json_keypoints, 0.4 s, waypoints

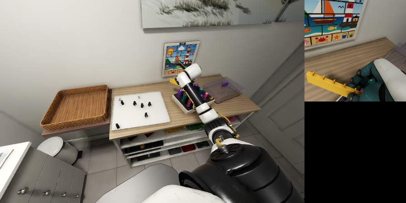R 520 -547 156, 32 12 -94, 35 -94 0, 2, tips 15 37 124, 24 54 125, 7 55 125, -10 43 56, -22 42 51. Base. Head -29 46. Camera 68 -44 640, 60 -33 -73, -48 -88 0
{"arm": {"points": [481.4, -561.8, 269.0, 516.3, -536.7, 156.4, 524.1, -557.7, 156.3], "thumb": [15.4, 37.3, 123.6], "index": [24.2, 54.3, 125.5], "middle": [6.8, 55.0, 124.9], "ring": [-10.0, 43.0, 55.9], "little": [-22.0, 42.1, 50.9]}, "base": [0.0, 0.0, 0.000], "head": [-0.499, 0.800]}

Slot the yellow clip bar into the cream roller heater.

{"arm": {"points": [404.9, -685.9, 273.7, 446.1, -675.0, 161.1, 446.3, -695.0, 161.0], "thumb": [17.3, 53.3, 117.6], "index": [21.7, 45.4, 122.1], "middle": [6.0, 46.8, 121.7], "ring": [-10.1, 43.2, 55.8], "little": [-21.6, 42.1, 50.8]}}
